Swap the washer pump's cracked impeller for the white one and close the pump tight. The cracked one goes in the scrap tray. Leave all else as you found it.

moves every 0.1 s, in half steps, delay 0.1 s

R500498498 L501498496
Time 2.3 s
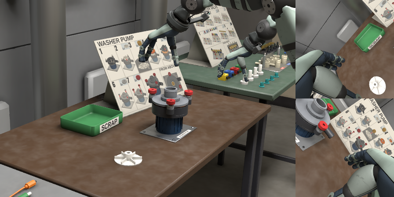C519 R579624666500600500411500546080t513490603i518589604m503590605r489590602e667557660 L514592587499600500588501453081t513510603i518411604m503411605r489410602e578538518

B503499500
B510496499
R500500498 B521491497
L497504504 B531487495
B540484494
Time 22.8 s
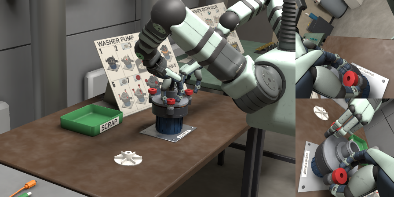C519 R540635654500600500401500484034t512516604i520563605m505563605r492534555e610549694 L524634628500600500409500458036t513485605i520437605m506437605r492466556e519555561

R500498498502598502500 L500500498502598500500t500498500m500501500
R500498498502604502500t500503500i500497500m500497500 L502500498500602500500t500495500i500504500m500504500
R500498498500612502500t500504500i500496500m500496500 L502500500500610500500t500494500i500505500m500505500
R503498496499592504500m500496500 L502498500500588500500t500494500m500505500
R503500496502546502500t500503500i500496500m500496500 L502498500500544500500t500494500i500505500m500506500
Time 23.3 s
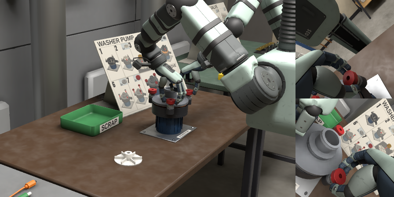C519 R540635653500600500428500570029t513519604i520560605m505560605r492534555e595539661 L524635628500600500412500548027t513481605i520441605m506441605r492466556e534550588

R502500498500488500500t500503500i500496500m500496500 L504500499500488500500t500499500i500505500m500506500
R502500500498430498500i500501500m500496500 L504500499500430500500i500505500m500501499
R504500501498398498500t500499500i500501500m501500500e554518632 L502500498500398500500t499494499i499501500m499502499
R504500501498394500500t499504499i500498499m500499499r500500499 L502498498500394500500t501487497i499501499m499504498r500500498
R502498500498400500500t500510498i500494499m500496498r500500497 L502498500500400500500t502484496i499503499m499507498
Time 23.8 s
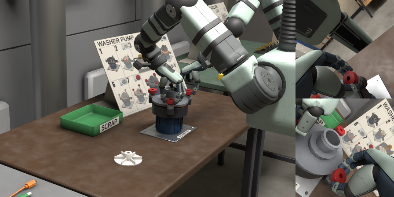C519 R540635654501600500407501536026t513520604i520559605m505558605r492534555e604543682 L524635627500600500400500509023t512479605i520445606m505443606r492466555e522553571

R502498498498400500500t500506499i500496499m500497499 L502496500500400500500t502488497m500506498r500500497
R502498498500400502500t500506499i500496499m500497499 L504496499500400500500t501488497i499505499m500507498
R502498498500392502500t501507499i499495499m500496499r500500498 L504496499498394500500m500508498r500500498
R502498498500384500500r500500498e505556547 L502496498498388500500t500487496r500500498
R502498498500378500500r500500498 L502496500500380502500t501485496i499506498m500508497r500500498e511500431
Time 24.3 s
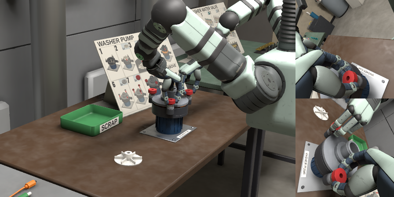C519 R540635654500600500415500447023t512522604i520558605m505557605r492534552e614559705 L524635627501600499434500425022t513478605i520445605m505443606r492466552e519555546

R502498498500376500500t501509498i500494499m500495499r500500498 L502496500500376502500t501484495m500509496r500500498
R504498499500380500500t501510497i500493498m500494498r500500498 L500496498500380500500r500500498
R504498499498390500500t501512497i499492499r500500498 L500498498500390500500m499509497r500499498
R504498499498396498500r500501498 L500498500498396502500t502485496i499507498r500499498e551440571
R504498499500398498500 L502498500498398502500e550448593
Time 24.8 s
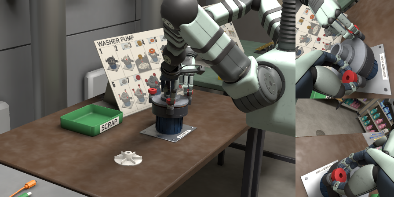C519 R539634654500600500504500400022t513523604i520558605m505557605r492534549e597558697 L524635627501600500532500405021t513477604i520444605m505442606r492466549e528546548

R504498499500402500500t501507499i499494499m500496499 L500498498498400502500e551460610
R504498499500398500500t501508498i500494498r500501499 L500498498498396502500r500499499e554472620
R502498498500390500500t501508498i500495498 L500498500498388502500
R502498498500412500500t501504499i500497499m500498499 L502498498500408502500t499492498i499504499m500505498
R502498498500456500500t501500500i500500501m500500499r500499501 L502498498500452500500t500499500i500499500m500499500r500501501
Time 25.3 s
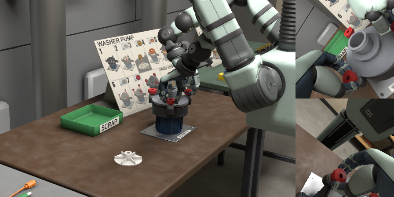C519 R540635654500600500583500445022t512522604i520558605m505557605r492536547e581552669 L524634628500600500595500469021t515477605i520444605m505443606r492464547e544538576

R502498500500512500500i499501501m500501500 L502498498500512498500t499500500
R504500501502568500500t500499500m500501500e530510580 L503498496500570498500t500501500i500499500m500499500e441510426
R504500501502600500500i500501500m500501500 L503498496500600500500i500499500m500499500
R502498498500606500500t500499500i500502500m500501500 L502500498502604500500t499501500i500499500m500499500
R502498498500602500500t500496500i500505500m500505500 L502500498502602498500t499505500i500496500m500495500
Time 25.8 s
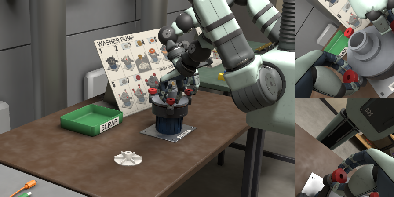C519 R540635654500600501555501417026t512520604i519559606m504559605r492535548e590554686 L524634627500600499576499435026t515479605i521441605m505441606r492466548e531543558

R502498498500600502500i500504499m500505500r500499503 L502498498502602500500t498507499i500494500m500494499r500500503
R504498499500600502500m501504500r500499505 L500498498502602500500t498505499i499496500r500501505e439580411
R504498501500606502500m501501500 L500498498502606500500m500499500
R502498500500614500500r500500504 L502498498502614500500t499500500m500501500r500500504
R502498498500620500500r500500503 L502498500502622500500
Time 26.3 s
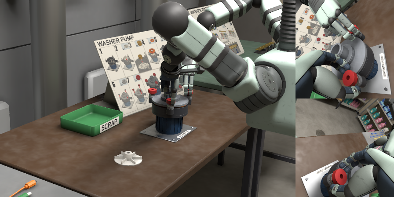C519 R540634654500600501465501406035t512516604i519563605m505564605r492534553e609557702 L524634627501600499493499400037t513485604i520436605m505435605r492466553e517560539

R502498498500622502500 L500500500502624500500r500500502
R502498500502618502500e511464469 L500500498502618500500
R500498500502610502500e482456450 L502500498502610500500
R500498498502604502500 L502500498500606500500
R500498498500602502500 L502500498500602500500
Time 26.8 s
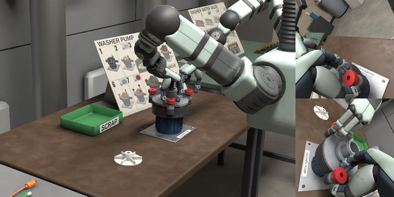C519 R540634654500600500401500484035t512516604i520564605m505563605r492534555e610547692 L524634627500600500409500458036t513485604i520436605m505436605r492466555e516558559

R500498498500598502500e436452384 L502498498500598500500
R500498498502602502500t501504500i500497500m500496500e426472383 L502498498500602500500t500496500i500504500m500504500
R500500498502612502500t501505500i500495500m500495500 L502500502500610500500t500495500i500505500m500505500
R501500496500592502500m500495500 L502500502500588498500i500505500m500505500
R503498496500548502500t500504500i500495500m500495500 L502498498500546500500t500496500i500505500m500505500
